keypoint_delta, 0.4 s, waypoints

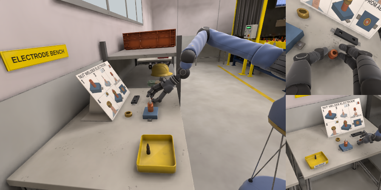R 25 397 890, -78 62 6, -14 -26 95, 30, tips 0 -27 176, 15 26 178, -15 26 178. Base. Camera 425, -3 38 92, 100 8 0

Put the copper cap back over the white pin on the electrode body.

R500500500498495516502504484t500511497i500491498m500491498 B500500500
